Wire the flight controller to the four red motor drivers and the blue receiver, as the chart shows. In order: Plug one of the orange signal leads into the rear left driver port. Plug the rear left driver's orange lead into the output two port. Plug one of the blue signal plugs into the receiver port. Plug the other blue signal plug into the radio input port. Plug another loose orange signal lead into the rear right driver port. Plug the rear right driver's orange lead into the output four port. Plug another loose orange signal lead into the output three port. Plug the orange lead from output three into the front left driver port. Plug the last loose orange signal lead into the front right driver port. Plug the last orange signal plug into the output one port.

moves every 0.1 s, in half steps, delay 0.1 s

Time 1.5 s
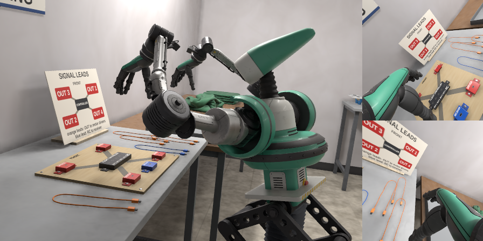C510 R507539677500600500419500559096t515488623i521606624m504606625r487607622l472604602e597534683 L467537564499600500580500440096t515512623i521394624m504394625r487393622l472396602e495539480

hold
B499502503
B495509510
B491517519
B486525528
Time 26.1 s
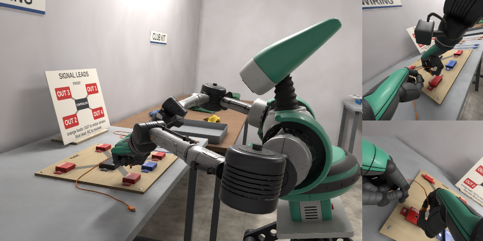C510 R471589525493599491403495525000t519539606i518558608m506545562r490543556l478542551e534540600 L476582501507591542568526432000t526422595i521415625m506456574r490460566l479460560e534547391

R503504501499494498500 L502502506t500495493i500497501
R505512502499486496500 L508508514i500498501
R507520502498482494500 L511514523500498500500i500498501
R507524502500482496500t502521486 L513516527i500498501
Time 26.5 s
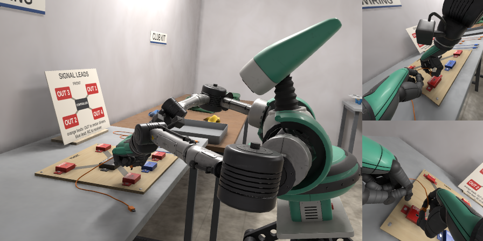C510 R471591525495599491402497519000t519539606i518558608m506545562r490543556l478542551e535541602 L477584503507591542568526432000t526420593i521408626m506457574r490460566l478460560e533546392

R504522500501488497500 L514516529500498500500i500498501
R503516501 L515516528i500497500
R500512500 L513518527500498500500i500496500
R500510500 L511518523i500496500
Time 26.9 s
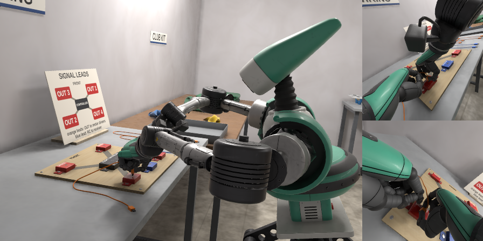C510 R472595525498600491401499512000t519539607i518558608m506545562r490543556l478542551e536543604 L480587509507591542569526433000t526420592i520402626m506457574r490460566l478460560e529544394

R501508497 L507516519i500496499e486486514
R502508499 L503516514i500497499e487488511
R502508499499500498500 L501516508
L501516504
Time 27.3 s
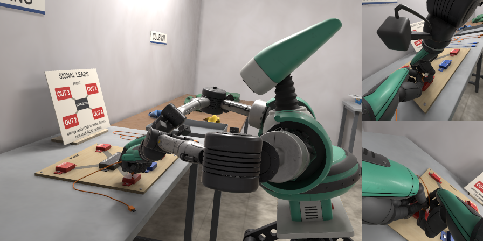C510 R472596525497600490401498512000t519539606i518558607m506545562r490543556l478542551e536544603 L481591513506591542570526433000t526420592i520395624m506457574r490460566l478460560e526542397

L501514502
Rt502522484i505479486 L503518501
Re499500498 L503520501e496514501
L504522500497500499500i500505502e496516501
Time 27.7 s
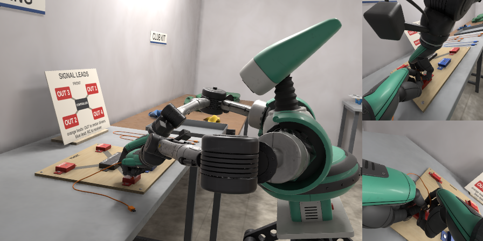C510 R472596525498599490401499512000t519539606i518558608m506545562r490543556l478542551e536544604 L482594513506590543569527433000t526419591i521391623m506457574r490460566l478460560e525543397

L504524500i500509503
Rt502522483i505478484 L504526500i500514505
R501498497 L505526502i500514505
L505528502i499513505
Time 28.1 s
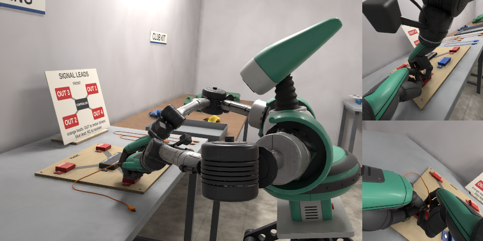C510 R472597525498600490401499512000t519540607i518558608m506545562r490543556l478542551e536544604 L482596513504590544569529434000t526418590i522388621m506457574r490460566l478460560e525546397

L505526502493500494500i499514505
hold
hold
hold
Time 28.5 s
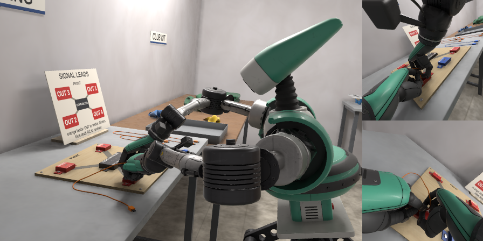C510 R472597525498600490401499512000t519540607i518558608m506545562r490543556l478542551e536544604 L482597513503589545569531435000t526418590i523387621m506457574r490460566l478460560e526547396

R498500501500500500500
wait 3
Rt502521484i505479485m500500501 L504524505
Rt501511492i503487491m500499504r500499502l501498502 L504528505
Rt499497498i500501498m500499506r500498507l501498506
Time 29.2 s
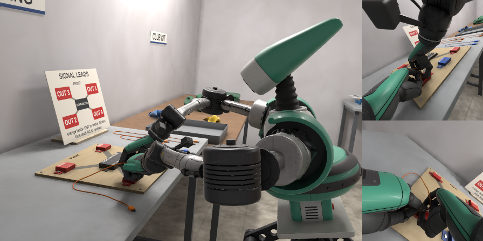C510 R472597525498600490401499512000t519540607i518558608m506545563r490543556l478542551e536544604 L482597513503589545569531435000t526418590i523387621m506457574r490460566l478460560e526547396

Rt499489500i499507500m500498508r500498506 L504526505
Rt499487501i499509500m500499508l500499503 L504518505
Ri499508500m500500507r500500502l500500502 L503508503
R499492503t500497500i500502500m500501506r500500502 L503494503
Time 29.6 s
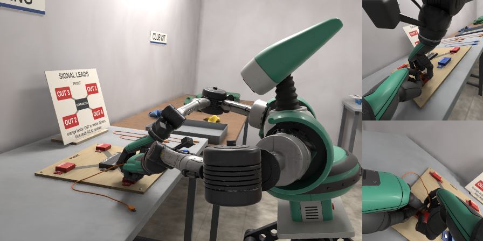C510 R472597525498600490401499512010t518529607i517565608m506543572r490541562l478540556e536544603 L482596512503589545570531435000t526418590i523387621m506457574r490460566l478460560e526547396

R501482504m500501502r500500502l500500502 L503480501
R503468514500498500500r500500502 L504468494
R505458524m500500498r500500502 L501458487i500509503
R507460528l501500501 L493456471
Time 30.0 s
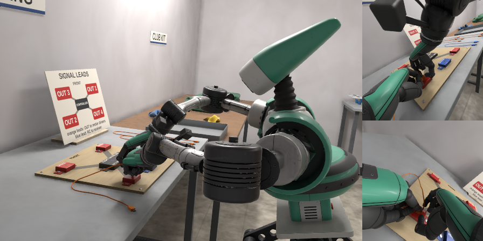C510 R472592527498600490401499511012t518528606i518566608m506544575r490541565l478540558e537543605 L482591511506590542570527434000t526420592i521396625m506457574r490460566l478460560e527545396

R503470525r500499501 L485462456i500506502
R501484514 L482470455
Rl500499501 L485480463
R501500502 L492490480
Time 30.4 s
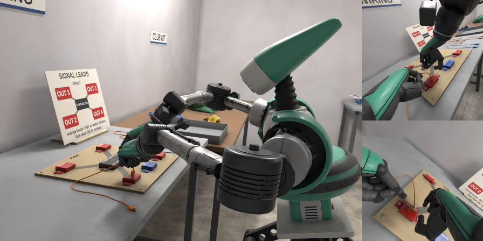C510 R473586531498600490401499511012t518528606i518566608m507544574r490540566l479540559e540540608 L480584503506591542570526433000t526420592i521397625m506457574r490460566l478460560e533547392

hold
L500500500
hold
R500500500500502500500 Lt499509505i494502500
R500496500497504499500 L500500496499496498500t494539515i494507500
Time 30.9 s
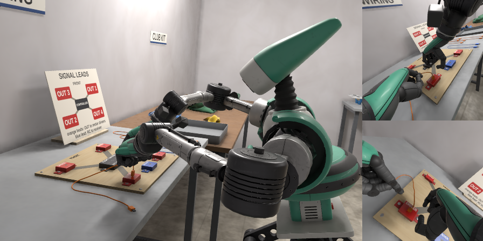C510 R473586531498600490401499511012t518528606i518566608m507544574r490540566l479539560e540540608 L479583501506591541570526433000t526420592i521397625m506457574r490460566l478460560e535548391

R501490502494510496500 L501500491497488497500t492551514i495512500
R500480506492516490500 L500500485492480497500t493541508i499511496
R501474508489522487500 L500500478491472495500i500511490
R504470509486526486500 L500500472490466496500i501511483
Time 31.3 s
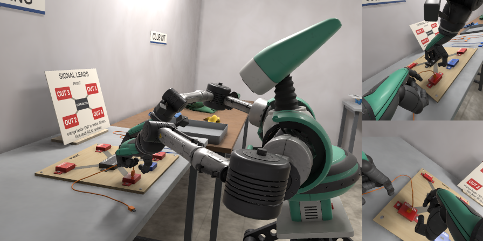C510 R473584532501599487402503518012t518528606i518566608m507544574r490540566l479539560e540540608 L479583499504592539576523439017t519465606i515410625m506457574r490460566l478460560e536548390

R504470511485528484500 L501500470489464494500i501510486
R506472515485528484500 L502500471489464494500i501510492
R507474517485528484500 L502502471489466494500i501510498
R508478520485528484500 L500502472489466494500i500505500
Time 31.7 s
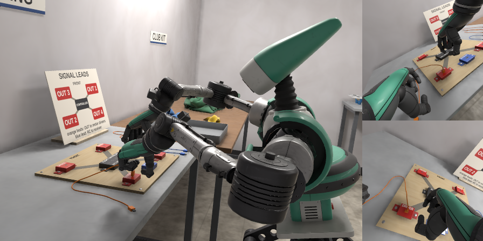C510 R474578534508597475408517536012t518528606i518566608m507544574r490540566l479539560e540538608 L478584493499594533590515459017t517473606i516424608m506457574r490460566l478461560e538549389

R510480524485528484500 L500500472487464494500t500501500i501505500
R511482528485528484500 L502500471486464493500t500501500i501504500
R513482527485528484500 L500502472488464492500i500503499e485480512
R512482525485528484500 L500502474489466494500t500493497i501509496m500500497r500500498l501500498e484478513
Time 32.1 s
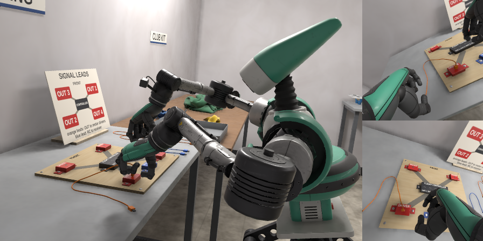C510 R476574538512592462420532552012t518528606i518566608m507544574r490540566l479539560e542538610 L478584486496597524598508483014t518473606i518432608m506457574r490460566l478461560e536547390

R512482525485530484500 L500500472487466494500t500499500i500502500m499500500r500500501l501500500e482474514
R513484527485528484500 L500502472486464493500t500494498i501506498m500500498r500500499l500500499
R513480527486528486500 L500502472488464492500t500503501i499496502m500500502r500500501l500500501
R513482527485528484500 L500506478489466494500t500503501
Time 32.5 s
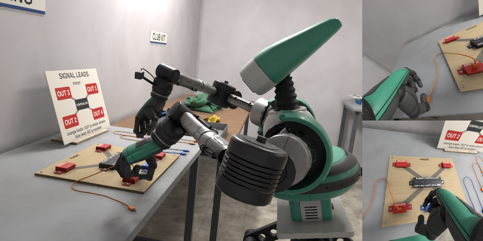C510 R479570543513585449437547562012t518528606i518566608m507544574r490540566l479539560e545538613 L478584480495599515600503509007t517470605i518437606m506457573r490460565l479461559e532542393

R513482527485528484500 L500512483487466494500
R512484525485528484500 L501520491487464494500
R512486525485528484500 L499526498489464494500
R511492522486526486500 L499528503489466494500
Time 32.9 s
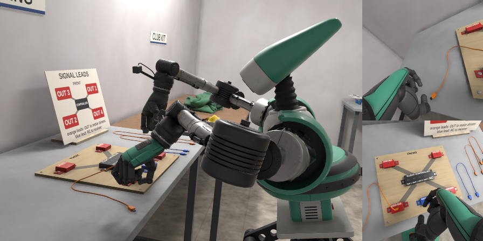C510 R482565548510578438457560568012t518528606i518566608m507544574r490540566l479539560e548538616 L478587476497600506594501534012t517472606i517434608m506457575r490460566l479461560e526537398

R508500516488524485500 L499526503489470494500
R506506509489518489500 L501520502491476495500
R503508503493512494500 L500512500495484498500e482486524
R503506501497506497500 L500506500
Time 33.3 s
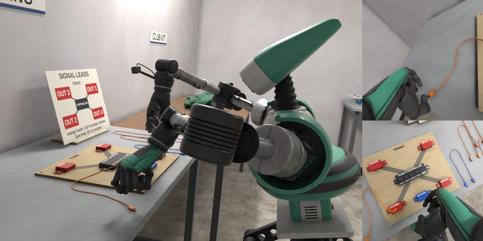C510 R483565552505570429476570567012t518528606i518566608m507544574r490540566l479539560e550540619 L478593476501600498583500555012t517472606i517434608m506457575r490460566l479461560e516533408

R502502499499502498500
L502500499499500498500
hold
hold
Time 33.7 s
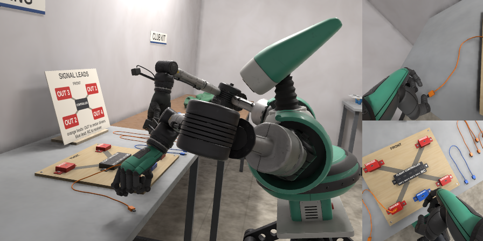C510 R484566552505569428479571567012t518528606i518566608m507544574r490540566l479539560e550540619 L478593476502600498582500557012t517472606i517434608m506457575r490460566l479461560e516532408

hold
hold
L503512501503500503500
L503524501506500504500
L503536501506500504500
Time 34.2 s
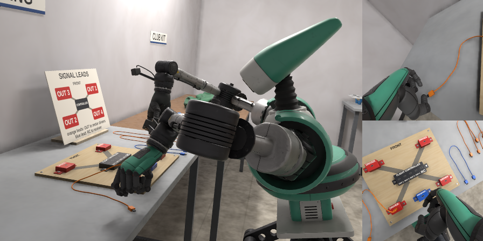C510 R484566552505569428478571567012t518528606i518566608m507544574r490540566l479539560e550540619 L478594476501600498582500557012t517472606i517434608m506457575r490460566l479461560e516532408

L502542499506500504500
L502540499
L502528499
L500518500
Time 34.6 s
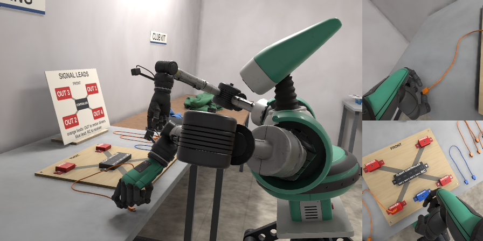C510 R484566552505570428478571567012t518528606i518566608m507544574r490540566l479539560e550540619 L478603476499600502582500557012t517472606i517434608m506457575r490460566l479461560e516536407

L500510500
L501506502
hold
hold
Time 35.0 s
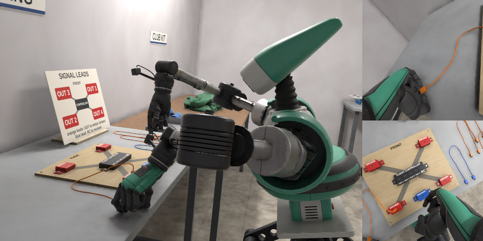C510 R484566552505570428478571567012t518528606i518566608m507544574r490540566l479539560e550540619 L478605476498600502582500557012t517472606i517434607m506457575r490460566l479461560e515537407

Lt500498501i500502501
Lt500496501i500504501
hold
Lt500496500i500504501
L501506497i500504501
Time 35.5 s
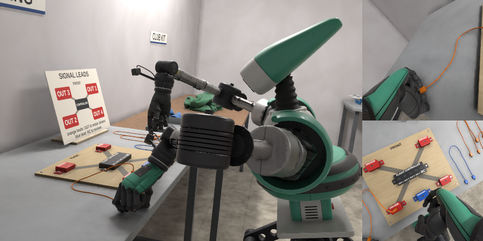C510 R484566552505569428478571567012t518528606i518566608m507544574r490540566l479539560e550540619 L478604476498600502582500557008t517469606i518437607m506457575r490460566l479461560e515537407

Li500504501
L502506499t500498500i500504500
R500498500 Lt500498501i500504501
Lt500497500i500504501
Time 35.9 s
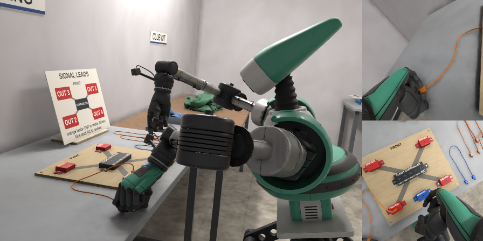C510 R484566552505570428478571567012t518528606i518566608m507544574r490540566l479539560e550540619 L478604476498600502582500557003t517467606i518440607m506457575r490460566l479461560e515537407

Lt501500499i500501500m500500499
Lt501497498i501503498m500500497r500500498l500500498
Lt501494496i501506496r500500497
Li501506498m500500497l501500497
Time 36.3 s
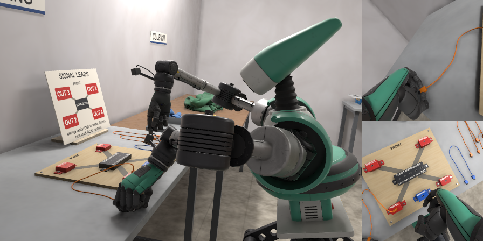C510 R484566552505570428478571567012t518528606i518566608m507544574r490540566l479539560e550540619 L478605476498600502582500557002t518466605i519441606m506457573r490460565l479461559e515537407

Lm500500497r500500497
Lt501494498i501507498m500500497r500500497l501499498
Lm500500497l500500498
Lm500500497r500500497l500500498
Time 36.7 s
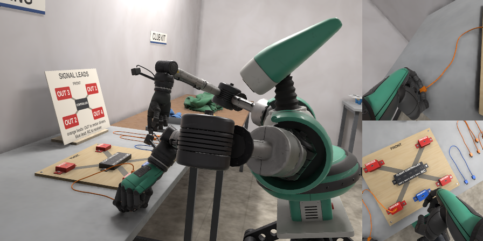C510 R484565552505570428478571567012t518528606i518566608m507544574r490540566l479539560e550540619 L478605476498600502582500557002t518466605i518441607m506457569r490460561l479460556e515537407

hold
L503502501t500493497m500500497r500499497l500499498
L503498501
L503490501e503488501
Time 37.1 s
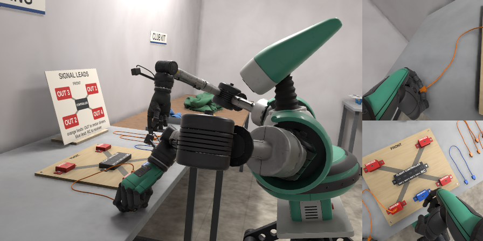C510 R484566552505570428478571567012t518528606i518566608m507544574r490540566l479539560e550540619 L478604476498600502582500557002t517466606i518441607m507456565r490459558l479460553e515537407

L501480502t501493497m500499498r499499499l500499498
L499464513503504503500
L498452527509506505500
L497440546516510509500m500499499r500499499
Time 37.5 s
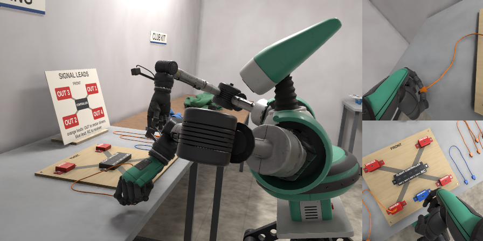C510 R484565552505570428478571567012t518528606i518566608m507544574r490540566l479539560e550540619 L478599478497600504583500555002t517466606i518442607m507456563r490458557l478458551e516535407

L495432564522516513500
L495434575526518516500
L496438581528518517500e496476517
Re503496501 L494450588528518517500
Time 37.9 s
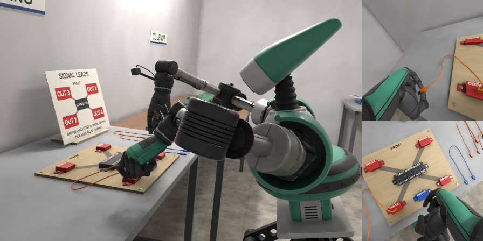C510 R484565552505570428478571567012t518528606i518566608m507544574r490540566l479539560e550540619 L477586493489597521589500546003t517466606i518442607m506455563r490458556l478458551e516532409

L494464593528518517500
L491476598528518517500
L492484600527518515500
L491486602528518517500e470498550
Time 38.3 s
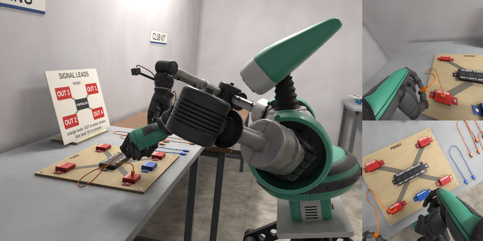C510 R484565552505570428478571567012t518528606i518566608m507544574r490540566l479539560e551540619 L475578514482589541594503534003t517466606i518442607m506455563r490458556l478458551e512528416

L491486602528518517500e471500552
L492486600526518518500e470508550
L493486591526516516500e474510549
L495492569520512512500e480512536
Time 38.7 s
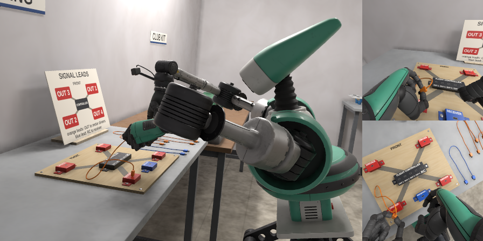C510 R484565552505570428478571567012t518528606i518566608m507544574r490540566l479539560e550540619 L474574536479577560597509522003t517466606i518442607m506455563r490458556l478458551e505528427

L496494545514508507500e488508524
L498498522
hold
hold
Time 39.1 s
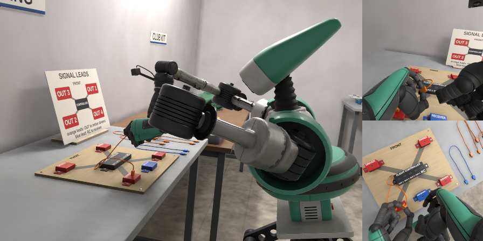C510 R484566552505570428478571567012t518528606i518566608m507544574r490540566l479539560e550540619 L473573545479571567598512518003t517466606i518442607m506455563r490458556l478458551e502529433

hold
hold
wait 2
R491504493498500501500
R479510485496502500500
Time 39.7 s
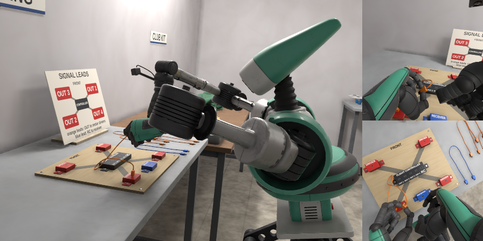C510 R483566552505569428478571567012t518528606i518566608m507544574r490540566l479539560e550540619 L473573545479571567598512518003t517466606i518442607m506455563r490458556l478458551e502529433

R467516476494504500500
R460518471492506501500
R464518469494504500500
R472516472
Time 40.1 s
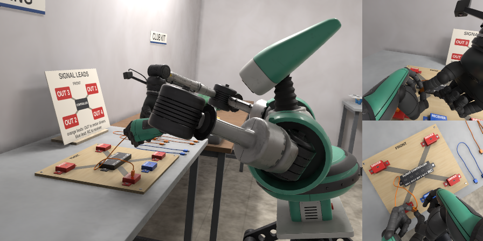C510 R476569546503566425480574564012t518528606i518566608m507544574r490540566l479539560e546541616 L473573545479571567598512518003t517466606i518442607m506455563r490458556l478458551e502529433

R484512481 Li502507496r500499499
R493508488500502500500
R500504494
hold
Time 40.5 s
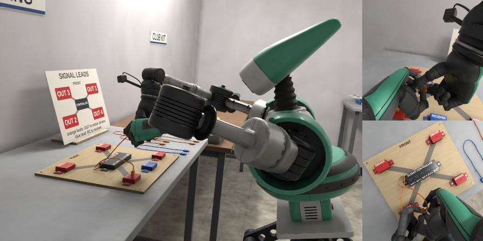C510 R473571542503565424481575564012t518528606i518566608m507544574r490540566l479539560e542542612 L473573545479571567598512518002t517465606i519442607m506455563r490457556l478458551e502529433

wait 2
R500500500t500505500i501495500
R499502498
Ri500495500
Ri500495500
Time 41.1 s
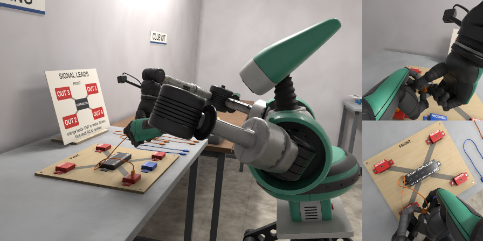C510 R473572542502565424481575564007t518531606i518562608m507544574r490540566l479539560e542543612 L473573545479571567598512518002t517465606i520442607m506455563r490457556l478458551e502529433

R502498499t500501500i500495500
Rt500502500i501495500
Rt500503500i501495500
Rt500503500i500500499
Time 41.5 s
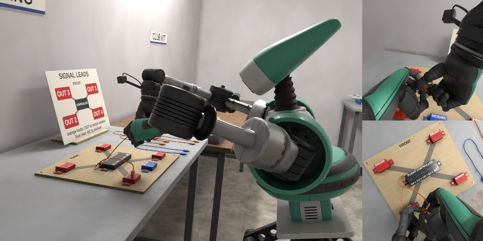C510 R473572542502565424481575564002t518534606i518557608m507544574r490540566l479539560e542543612 L473573545479571567598512518002t517465606i520442607m506455563r490457556l478458551e502529433

Rt500503500
Rt500502498i501495497l500500499
Rt501510493i503486492m500500498r500501498l501501498
Rt502518488i504479487m500500497r500500497l501500497
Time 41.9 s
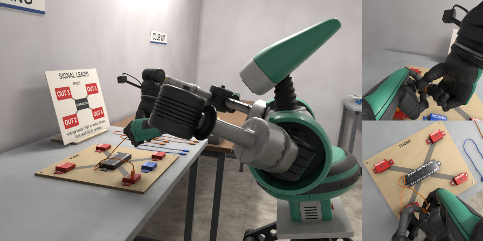C510 R473572542502565424481575564000t518537606i519557608m507544574r490540566l479539560e542543612 L473573545479571567598512518002t517465606i520442607m506455563r490457556l478458551e502529433

Rt503520486i505478484m500500497r500500497l501500497 L500500500
Rt503521486m500500497r500500497l501500497
Ri505478483m500500497r500500497
Rm500500497r500500497l500500498
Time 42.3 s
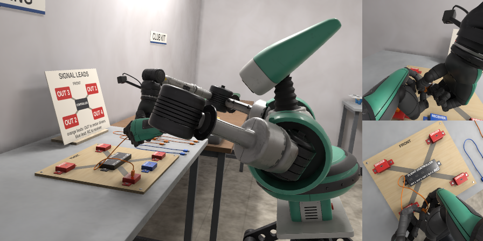C510 R473572542502565424481575564000t518537606i519555608m507544570r490540563l479539556e542543612 L473573545479571567598512518002t517465606i520442607m506455563r490457556l478458551e502529433

Rm500500497r500500497l500500498
hold
Rt503521485m500500497r500501497l500501498
hold
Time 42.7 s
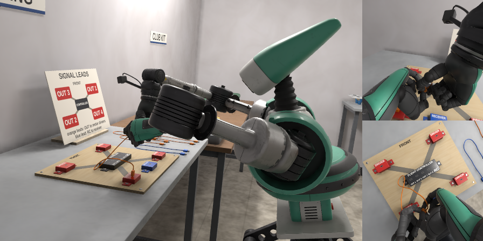C510 R473572542502565424481575564000t518537606i519555609m507544567r490540559l479539554e542543612 L473573545479571567598512518002t517465606i520442607m506455563r490457556l478458551e502529433

R502498499m500500497l500501498
Lt501494498i500508496
Rm500501498r499501499l500501499
hold
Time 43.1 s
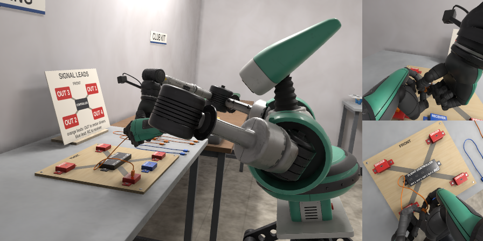C510 R473572542502565424481575564000t518537606i519555609m507544564r491541557l479540552e542543612 L473573545479571567598512518002t517465606i519442607m506455563r490457556l478458551e502529433

Lt501495498i501506497
Rr500502499l500501500 Lt501498499i501503499
L500500500t500501500i500499500
Lt500501500
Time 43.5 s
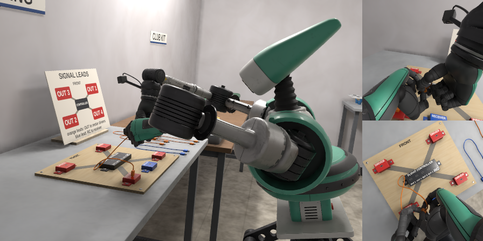C510 R473572542503565424481575564000t518537606i519555609m507545563r490542556l478542551e542543612 L473573545479571567598512518003t518466606i519442607m506455563r490457556l478458551e502529433

Lt500502500i500498500
Lt500503501i500497500
Lt500505502i499495500m500500501r500500501
Lt499510501i498490500m500501505r500501502l500501501
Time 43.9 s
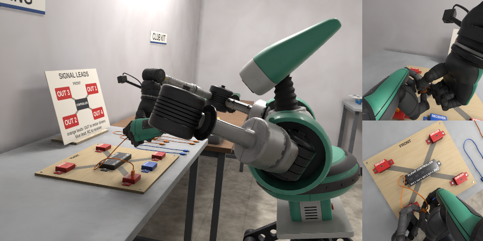C510 R473571542502565424481575564000t518537606i519555609m507545562r490543556l478542551e542543612 L473573545479571567598512518007t518469606i519439607m506455563r490457556l478458551e502529433

Lt499513501i498486500m500501506r500502506l501502505
Lt497513505i498483506m500500506r500501504l500501504
Lt497511506i498487507m500500506r500503504l500501503
Lt498508505m500501505r500501505l501502503
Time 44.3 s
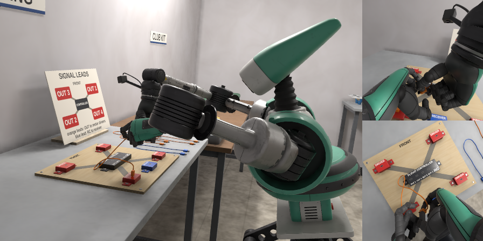C510 R473572542502565424481575564000t518537606i519555609m507545562r490543556l478542551e542543612 L473573545479571567598512518030t516483610i516422611m506455569r490459561l478460555e502529433

Lt500504502m500501504
Ll501501502
Lr500500502l500500501
L503498492
